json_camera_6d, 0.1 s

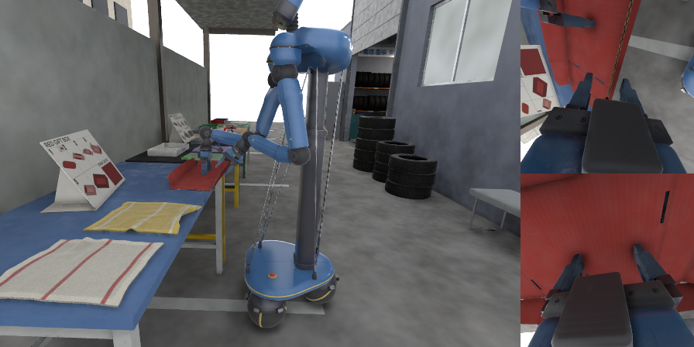R -316 -14 1630, -4 96 26, 4 -26 97, 94. L -205 -23 1485, -66 72 23, 75 65 12, 52. Base. Camera 1232, 3 -97 -26
{"right": {"position": [-0.316, -0.014, 1.630], "rotation": [-0.999, -0.045, 0.026, 0.036, -0.259, 0.965], "gripper": 0.094}, "left": {"position": [-0.205, -0.023, 1.485], "rotation": [0.066, -0.254, 0.965, 0.749, 0.651, 0.121], "gripper": 0.052}, "base": [0.000, 0.000, 0.000]}

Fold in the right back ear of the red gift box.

{"right": {"position": [-0.314, -0.003, 1.633], "rotation": [-0.999, -0.038, 0.022, 0.031, -0.264, 0.964], "gripper": 0.094}, "left": {"position": [-0.204, -0.023, 1.483], "rotation": [0.066, -0.257, 0.964, 0.757, 0.642, 0.120], "gripper": 0.012}, "base": [0.000, 0.000, 0.000]}
